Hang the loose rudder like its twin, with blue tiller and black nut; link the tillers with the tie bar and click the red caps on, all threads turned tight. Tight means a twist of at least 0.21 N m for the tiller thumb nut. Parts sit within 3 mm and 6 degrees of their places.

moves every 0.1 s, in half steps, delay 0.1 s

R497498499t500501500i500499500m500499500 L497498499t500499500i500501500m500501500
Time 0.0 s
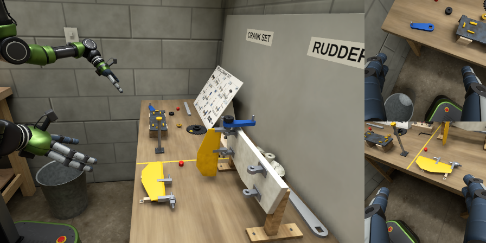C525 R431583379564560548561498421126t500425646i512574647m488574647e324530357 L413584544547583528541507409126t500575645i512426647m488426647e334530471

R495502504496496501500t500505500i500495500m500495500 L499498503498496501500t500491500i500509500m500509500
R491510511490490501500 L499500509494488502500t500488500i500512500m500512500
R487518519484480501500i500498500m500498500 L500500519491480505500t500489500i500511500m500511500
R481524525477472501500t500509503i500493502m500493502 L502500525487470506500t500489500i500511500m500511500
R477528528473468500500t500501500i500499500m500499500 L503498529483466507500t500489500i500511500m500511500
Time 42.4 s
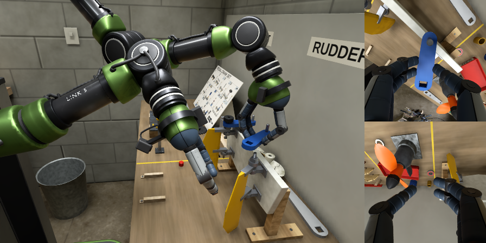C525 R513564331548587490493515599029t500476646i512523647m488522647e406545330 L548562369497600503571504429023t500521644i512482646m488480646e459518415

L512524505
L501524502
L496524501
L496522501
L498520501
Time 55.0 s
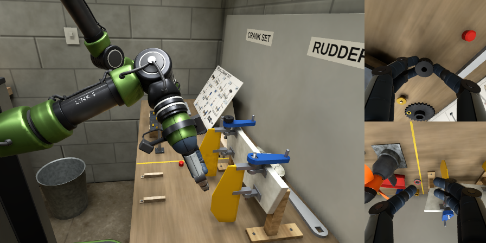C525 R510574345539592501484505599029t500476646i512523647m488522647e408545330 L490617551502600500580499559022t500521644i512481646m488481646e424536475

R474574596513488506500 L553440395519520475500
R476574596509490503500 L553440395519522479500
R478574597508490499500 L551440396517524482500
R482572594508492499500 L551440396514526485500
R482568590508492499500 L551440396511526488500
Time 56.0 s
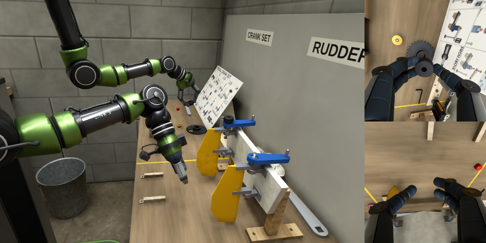C525 R502602381531593518472492596029t500476646i512523647m488522647e413546332 L514592509527595516592469525022t500520644i512481646m488481646e409545449

L537446400502528499500
L530454415501524502500
L522462432501520502500
L512476458
hold
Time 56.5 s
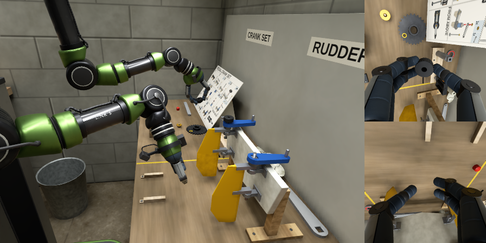C525 R501602382531593518471491595029t500476646i512523647m488522647e413546333 L522581489530595513595469506022t500520644i512481646m488481646e410545447

hold
hold
L497498499
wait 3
R499500496
hold
Lt500481493i500518493m500518493
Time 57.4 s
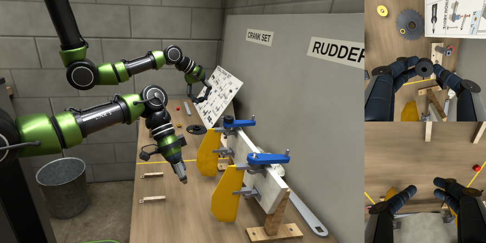C525 R502602382531593518471491595029t500476646i512523647m488522647e413546332 L523580487530595512595470504022t500520644i512481646m488481646e410545447

hold
hold
B499497500
B496487500
B492474500
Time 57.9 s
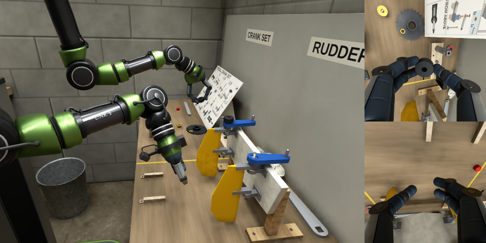C525 R502602381531593518471491595029t500476646i512523647m488522647e413546332 L523580487530595512595470504022t500521645i512481646m488481646e410545446

R498498492 B487460500
B484449500
B481442500
B481440500
B481441500
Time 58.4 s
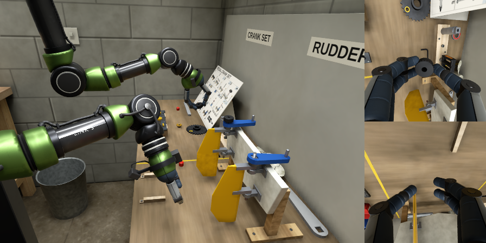C525 R498602359531593518471491595029t500476646i512523647m488522647e409546310 L519579464530595512595470504022t500521645i512481646m488481646e406545424

B483446501
B485454501
B489465500
B493479499
hold
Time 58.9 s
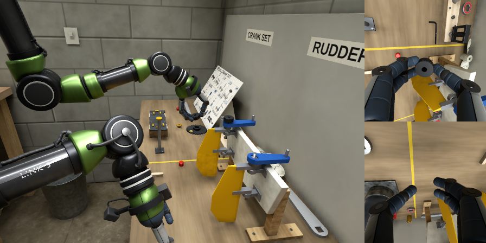C525 R493602332531593519471491595029t500476646i512523647m488522647e405546284 L514579437530595512595470504022t500521645i512481646m488481646e402545398

hold
hold
hold
hold
hold
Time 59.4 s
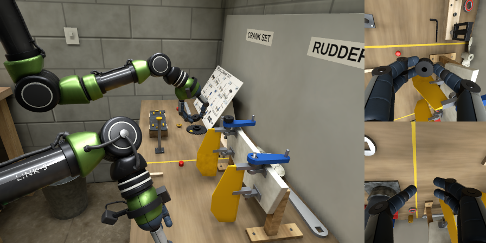C525 R493602331531593518471491595029t500476646i512523647m488522647e404546282 L514580437530595512595470504022t500521645i512481646m488481646e401545396

hold
hold
hold
hold
hold
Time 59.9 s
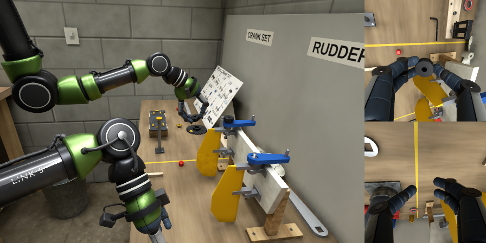C525 R492602330531593518471491595029t500476646i512523647m488522647e404546281 L514579435530595512595470504022t500521645i512481646m488481646e401545396

hold
R512496513501498491500 L499480484501506497500
R529494531503498482500 L502460466501512497500
R549490554504496472500 L506438441501520497500
R562486569505494463500 L510430425500526500500
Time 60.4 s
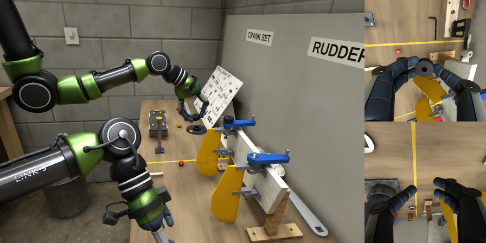C525 R495602333534592519470492595029t500476646i512523647m488522647e405546282 L514577434531594511595469501022t500521645i512481646m488481646e401545395

R572484580506494458500 L515428409499532503500
R574482581507494456500 L520430399500534506500
R573482578507494456500 L527438388499534511500
R571484570508494460500 L531446385500532513500
R562494556507496468500 L535458380499530517500
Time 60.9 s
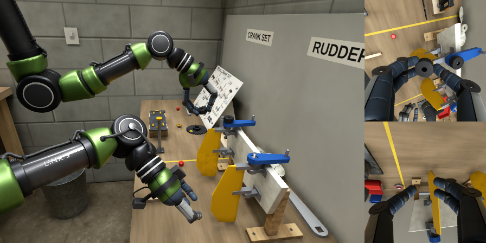C525 R508599347556580524466496594029t500476646i512523647m488522647e412545290 L518564417531595506594470483022t500521645i512481646m488481646e406544395

R553506542504498480500 L537468379500530519500
R544520526503500489500 L543476379500528521500
R540528519 L548484380501526523500
R536532514 L554490380503522524500
R531532511 L557498381503520524500
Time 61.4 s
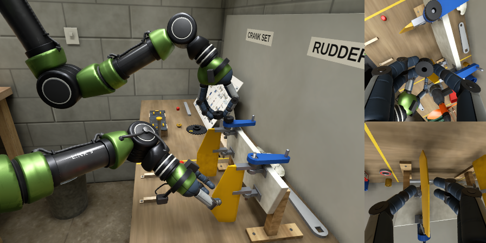C525 R522600359569567528463500593029t500476646i512523647m488522647e419543298 L527557390517599500591485461022t500521645i512481646m488481646e423539392

R521522506 L558506387503518524500
L555512396505516522500
L547516416504514518500
L536514436504510513500
L519510462
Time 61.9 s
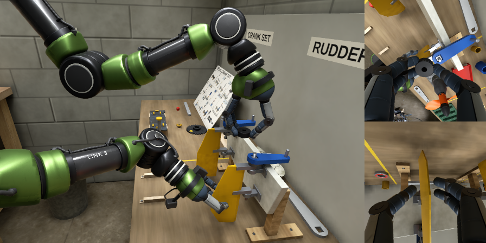C525 R526605360569567528463499593029t500476646i512523647m488522647e424541302 L540558367499600502586502449022t500521645i512481646m488481646e443528384

hold
L501500496
hold
hold
hold
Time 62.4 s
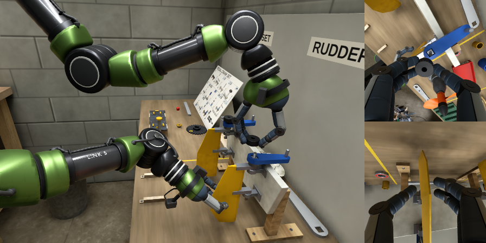C525 R526605360569567528463499593029t500476646i512523647m488522647e424541302 L543560362496600503584505447022t500521645i512481646m488481646e447525382

hold
L498500501
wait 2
Rt500505500i500495500m500494500 L510510505t500483494i500517493m500517493
L519520508498502501500t500485495i500516494m500516494
Rt500506500i500495500 L522526510i500515494m500515494
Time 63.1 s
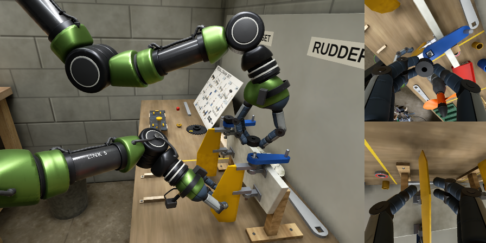C525 R526605360569567528463499593026t500478646i512521647m488520647e424541302 L544561363496600503584505447022t500521645i512482646m488482646e447525382

Rt500506500i500495500m500494500 L512526505t500485496i500514495m500514495
Rt500505500i500495500m500494500 L503524503500500500500t500486496i500513495
Rt500506500i500495500m500494500 L498522501m500513495
Rt500506500i500495500m500494500 L497518499
Rt500506500i500495500m500494500 L497516499500502500500
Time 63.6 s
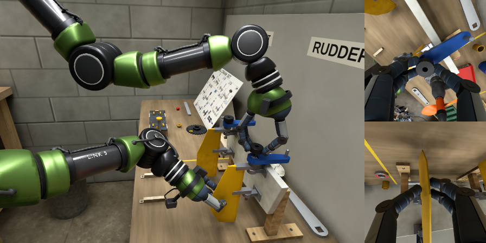C525 R526605360569567528463499593010t500486646i512514647m488512647e424541302 L546567364495600502584505446023t500522646i512482646m488482646e449524383

Rt500506500i500495500m500494500 L497510499500508500500
Rt500501500i500495500m500498500 L497504499500518500500
Rt500504498i500497499m500496498 L498500501500528500500
Rt500510495i500493497m500491496 L498500501500536500500
Rt500516492i500489495m500488494 L498500501500542500500i500512496m500512496
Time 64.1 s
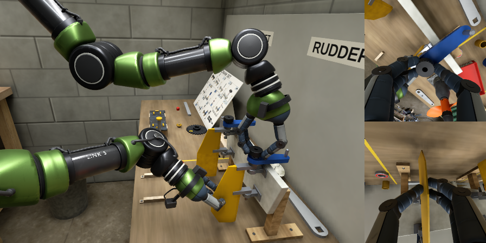C525 R526605360569567528463499593004t500489646i512511647m488509647e424541302 L546568364496600503578505437023t500522646i512482646m488482646e449523383

Ri500489495m500488494 L496500499500546500500
Rt500515493i500488495m500487494 L496500499500546500500
L497500499500546500500
L497500499500546500500
L497500499502546499500
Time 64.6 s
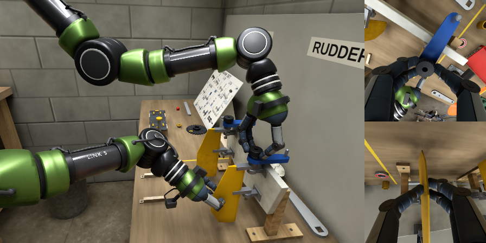C525 R526605360569567528463499593001t500491645i512510647m488508647e424541302 L546568364497600504553505415023t500522646i512482646m488482646e452521385

L496500499502546499500
L496500499500546500500
L496500499501546502500
L498500501501546502500
L497500499500546500500
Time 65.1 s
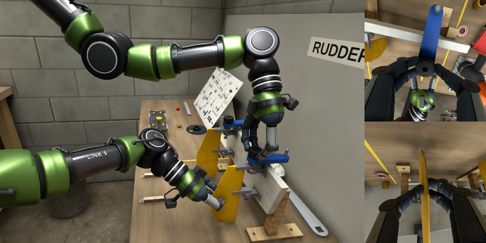C525 R526605360569567528463499593001t500491645i512510647m488508647e424541302 L546568364499600505521505402023t500522646i512482646m488482646e456518385

L496500499500546500500
L496500499500544500500
L496500499500542500500
L497500499500536500500
L496500499500530500500
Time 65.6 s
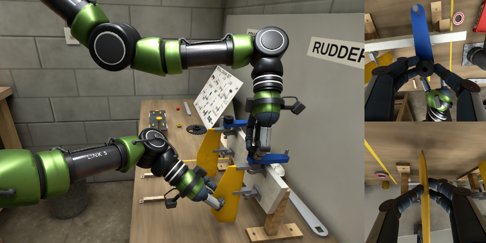C525 R526605360569567528463499593001t500491645i512510647m488508647e424541302 L546568364501600504492504400023t500522646i512482646m488482646e461513385

hold
hold
hold
hold
L497500499502500499500
hold
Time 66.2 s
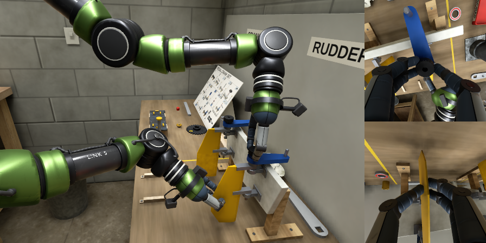C525 R526605360569567528463499593001t500491645i512510647m488508647e424541302 L546568364501600504478504402023t500522646i512482646m488482646e462510385

R498496501
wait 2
L496500501501496502500t500493498i500506498m500506498
L497500503501494502500t500501500i500501500m500501500
L495500504500492500500t500502500i500499500m500499500
L495500504502490499500t500503500i500497500m500497500
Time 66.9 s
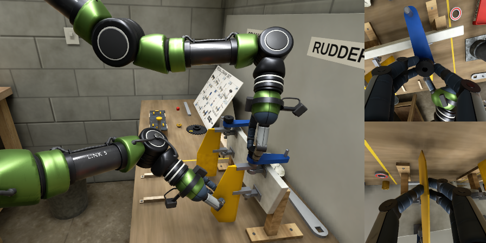C525 R526605360569567528463499593001t500491645i512510647m488508647e424541302 L546568364501600504479504402024t500523646i512481646m488481646e463510385

L493500504502486499500t500503500i500496500m500496500
L495498506500482500500t500507500i500491500m500491500
L495498506500482500500t500516499i500483500m500483500
L496496508500480500500t500522499i500477500m500477500
L495498506500482500500t500523500i500474500m500474500
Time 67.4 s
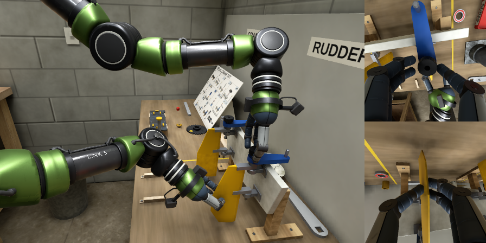C525 R526605360569567528463499593001t500491645i512510647m488508647e424541302 L545569365500600505488505401036t500529646i512475646m488476646e461513386

L494498506500480500500
L495498506500482500500
L495498506500482500500
L495498506500482500500
L494498506502482499500
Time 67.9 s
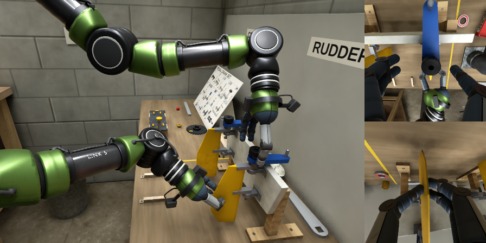C525 R526605360569567528463499593001t500491645i512510647m488508647e424541302 L545568366499600505503505400089t500554646i512447647m488448647e458515386

Ri500487494 L494498508501480497500
L494498508499480498500
L495498506500480500500
L495498506500482500500
L495498506500482500500
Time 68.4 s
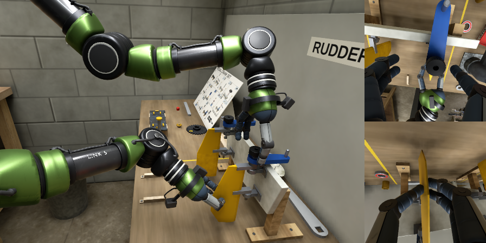C525 R526605360569567528463499593001t500491645i512510647m488508647e424541302 L544569368499600505517505402090t500554646i512447646m488447647e455518387

L495498506500482500500
L495498506500482500500
L495498506500482500500
L494498506500482500500
L492498507500482500500
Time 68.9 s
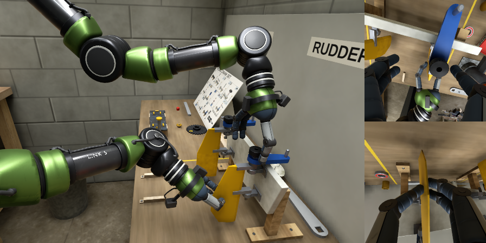C525 R526605360569567528463499593001t500491645i512510647m488508647e424541302 L544568369498600505530505405090t500554646i512447646m488447647e453520388

L479498513
L464500520
L459498523502498499500
L461498523t500498500
L473498527
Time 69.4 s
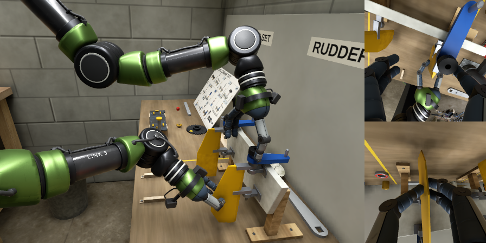C525 R526605360569567528463499593001t500491645i512510647m488508647e424541302 L539568372498600504538505408094t500558645i512447646m488447647e448525389

L485500532500500500500t500494500
L499500536t500493500
L513498536t500493501
L527498533t500493501
L540498525
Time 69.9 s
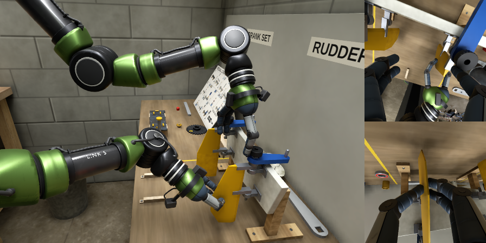C525 R526605360569567528463499593001t500491645i512510647m488508647e424541302 L536568377497600504537505407090t500554645i512447646m488447647e446527391

L543500509t500501500
L539500496t500504500
L530496482t500506500
L521496472t500508499
L509496463t500509499
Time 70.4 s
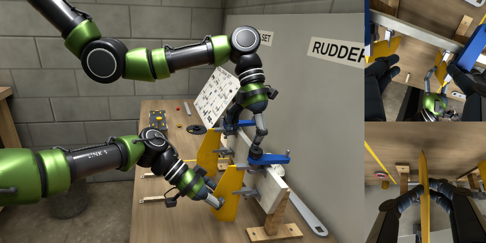C525 R526605361569567528463499593001t500491645i512510647m488508647e424541302 L543569381497600504538505408083t500547646i512447646m488447647e452522392

L499498458t500511499
L484498457t500511499
L470498459t500512499
L456498468t500508499
L453496484
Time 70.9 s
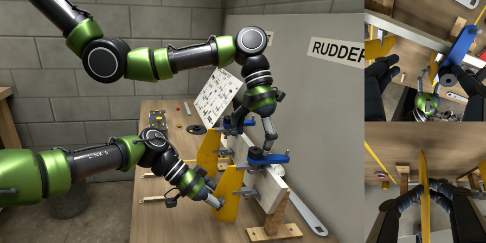C525 R526605361569567527464499593001t500491645i512510647m488508647e423541302 L545569374498600505540505408095t500559645i512447646m488447647e452522389

L459496503t500498500
L467500515t500496500
L479500526t500495500
L486500530t500494501
L500498534t500493501
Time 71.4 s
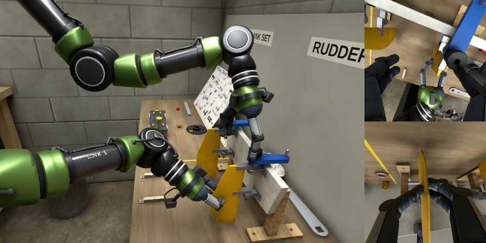C525 R526605360569567528463499593001t500491645i512510646m488508647e424541302 L537568373498600504538505408096t500560645i512447646m488447647e446527389

Rt500514494i500487494 L513498534t500491501
L527498531t500491501
L538498526t500493501
L546500513
L541500497t500502500
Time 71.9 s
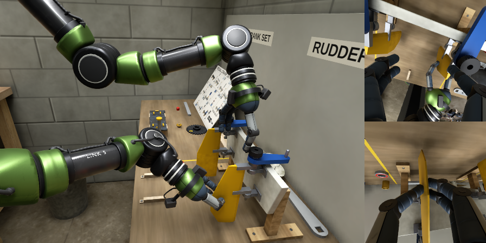C525 R526605361569567528463499593002t500490645i512510646m488508647e424541302 L538568380498600504537505407084t500548646i512447646m488447647e448525392

L532498481t500505500
L521496472t500506500
L507496464t500507500
L496496461t500509499
L483496459t500511499
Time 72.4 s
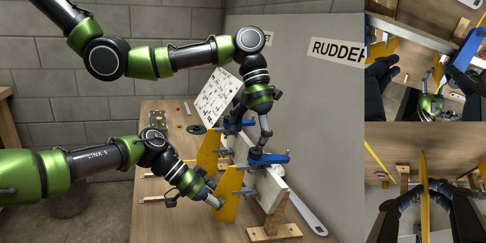C525 R526605361569567528463499593002t500490645i512510646m488508647e424541302 L545569379498600505539505408083t500547646i512447646m488447647e453520391

L471498461t500512499
L469498468t500510499
hold
Lt500499500
Lt500497500
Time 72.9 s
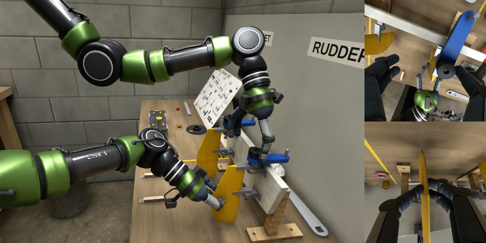C525 R526605360569567528464499593001t500491645i512510646m488508647e423541302 L542568372498600505539505408096t500561645i512447646m488447647e451523389

Lt500496500
Lt500495500
Lt500494500
L489498499t500493501
L477498501t500493501
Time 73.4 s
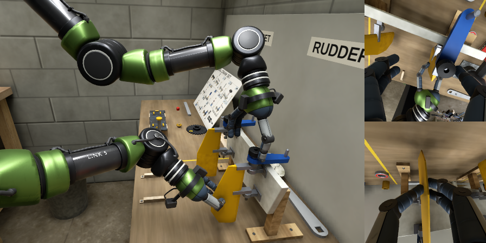C525 R526605360569567528463499593001t500490645i512510646m488508647e424541302 L543568372498600504538505408095t500559644i512447646m488447647e451522389

L468498504t500492501
L462498512t500491501
L467498521
L476498531t500490501
L493498536t500490501
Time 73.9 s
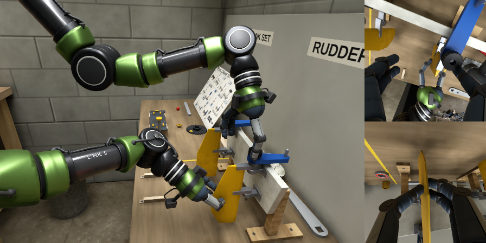C525 R526605360569567528463499593001t500490645i512510646m488508647e424541302 L537568373498600504538505408093t500557645i512447646m488447647e446526389

L506500538
L519500534t500494501
L529500526t500498501
L533498512t500501500
L534496500t500504500
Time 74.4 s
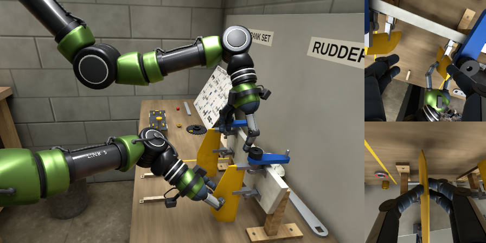C525 R526605361569567528463499593001t500490645i512510646m488508647e424541302 L538569380498600504538505407082t500546646i512447646m488447647e447525392

L532496488t500506500
L525498479t500507500
L516498470t500509499
L503500463t500510499
L489498459t500511499
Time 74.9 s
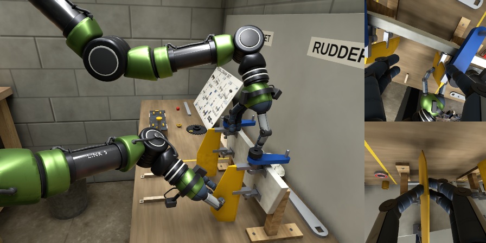C525 R526605361569567528463499593002t500490645i512510646m488508647e424541302 L545568380498600505538505408083t500547646i512447646m488447647e453520392

L477498459t500512498
L468498464
Lt500504499
hold
Lt500498500
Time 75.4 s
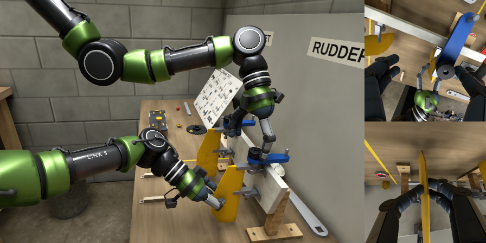C525 R526605360569567528464499593001t500490645i512510646m488508647e423541302 L543568372498600505539505408096t500561644i512447646m488447647e451523389

Lt500496501
Lt500495501
Lt500494501
L496498501t500493501
L485500500t500493501
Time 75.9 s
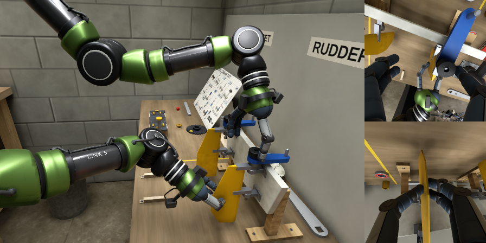C525 R526605360569567528463499593001t500490645i512510646m488508647e424541302 L542568372498600504538505408095t500559645i512447646m488447647e451522389

L473500502t500493501
L464500507t500492501
L463500516t500491501
L471498526t500490501
L481500533t500490501
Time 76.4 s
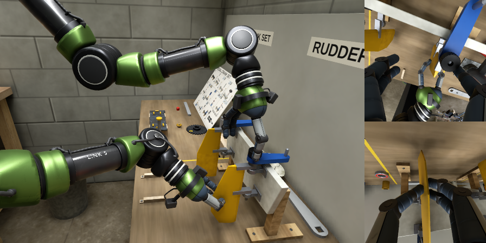C525 R526605360569567528463499593001t500491645i512510646m488508647e424541302 L539568372498600504538505408094t500558645i512447646m488447647e447526389

L497500537t500490501
L510500537
L522498531
L530498522
L532498509t500504500
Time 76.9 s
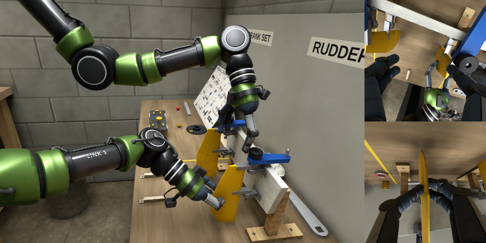C525 R526605361569567528463499593001t500490645i512510646m488508647e424541302 L537568379498600504538505407083t500547646i512447646m488447647e447526392

L531498499t500506500
L529498486t500507500
L522498478t500508499
L515498468t500509499
L502498461t500511499
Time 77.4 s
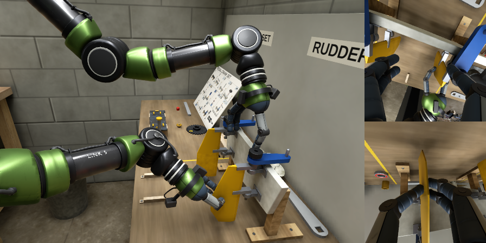C525 R526605361569567528463499593001t500490645i512510646m488508647e424541302 L544568380498600505538505408083t500547646i512447646m488447647e453521392

L489498459t500512499
L477498461t500512498
L462498466
L455498479
L458498494t500499500
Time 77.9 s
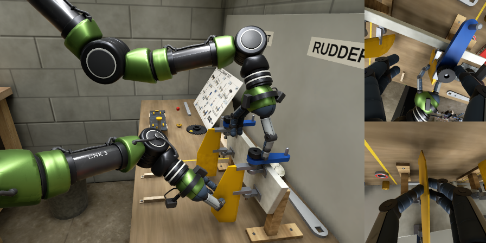C525 R526605360569567527464499593001t500491645i512510646m488508647e423541302 L545568374498600505539505408096t500560645i512447646m488447647e452522389

L464500507t500497501
L473500519t500495501
L479500526t500494501
L491498530t500493501
L500498534t500491501
